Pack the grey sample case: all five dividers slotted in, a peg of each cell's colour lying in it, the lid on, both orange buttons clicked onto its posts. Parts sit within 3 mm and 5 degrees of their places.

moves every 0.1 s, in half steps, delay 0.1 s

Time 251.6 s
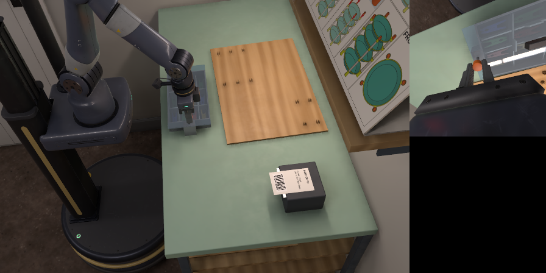C550 R465752475501600500493500600021e409632491

hold
hold
R500498500
hold
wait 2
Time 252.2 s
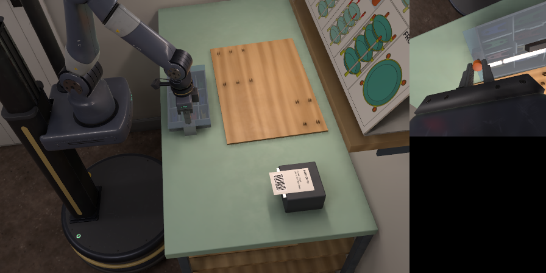C550 R464752475500600500493500600021e408632491

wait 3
R500504500
R501506502
R499508503
R499510503
R498512501
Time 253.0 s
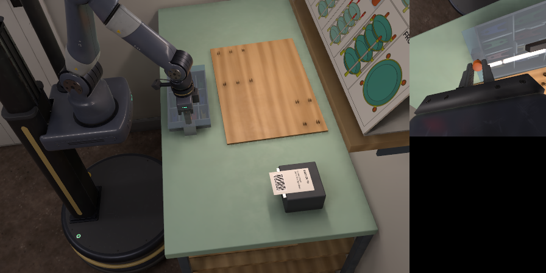C550 R464753476500600500493500600021e409632491

R500512500
R500510500
R500510500
R499510498
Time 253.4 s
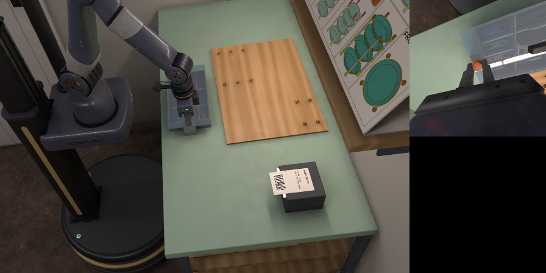C550 R464756476500600500493500600021e411633491

R499510498
R498510501
R498512501
hold
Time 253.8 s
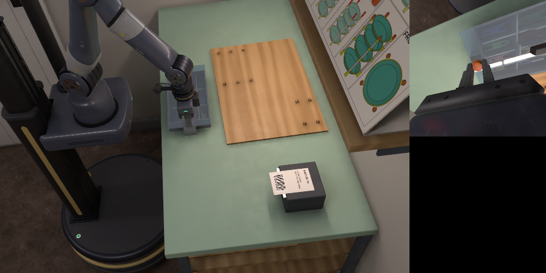C550 R464757476501600500493500600021e413633490

hold
R499508498
R499504498
R499500498
R499498498
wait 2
R499496498500500500511
hold
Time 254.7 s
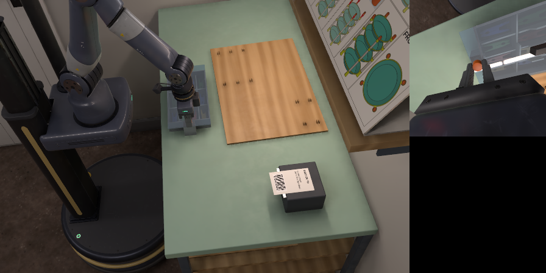C550 R464758476500600500493500600021e413633490

hold
R498500501
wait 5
R500500500
hold
hold
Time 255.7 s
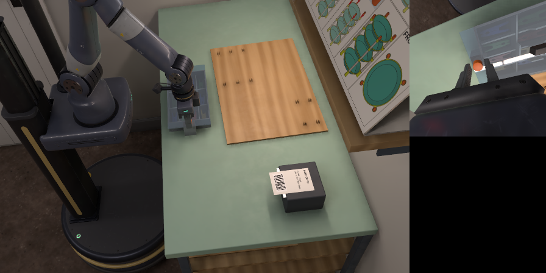C550 R464757476500600500493500600032e412633490

R500490500
R500478500
R496458500
R489442500
R478426498
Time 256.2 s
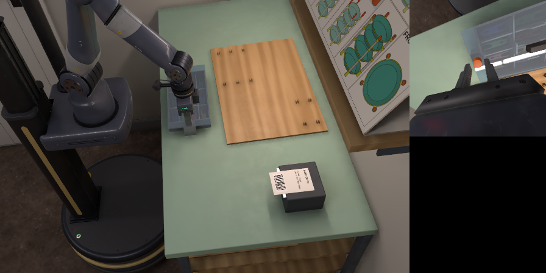C550 R464752476500600500493500600032e409632491

R467422497
R463428497
R464438496
R476458498
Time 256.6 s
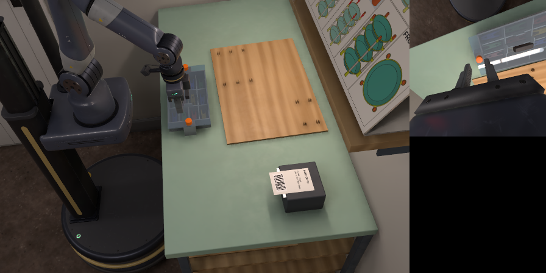C550 R458736475501600500493500600032e392628496

R487476499
R493490498
R497496499
hold
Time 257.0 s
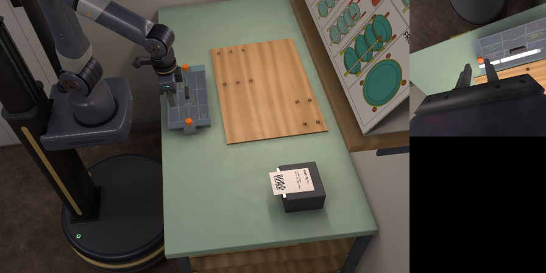C550 R454730475501600500493500600032e386627498

hold
hold
hold
hold
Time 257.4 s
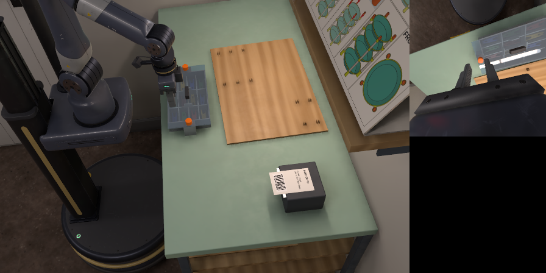C550 R454730475500600500493500600032e386627498

hold
hold
hold
hold
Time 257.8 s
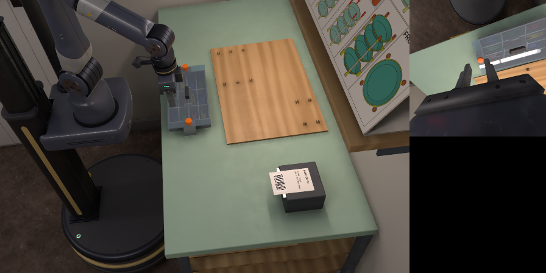C550 R454730475500600500493500600032e386627498

done
